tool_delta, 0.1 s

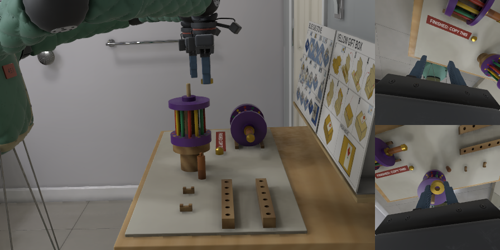R 40 234 1373, 0 100 0, -6 0 -100, 32. L 7 269 1703, 0 100 0, 4 0 -100, 53. Camera 509, -1 26 97, 100 5 0

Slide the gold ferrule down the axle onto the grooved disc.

R461481489500499500491 L500500500
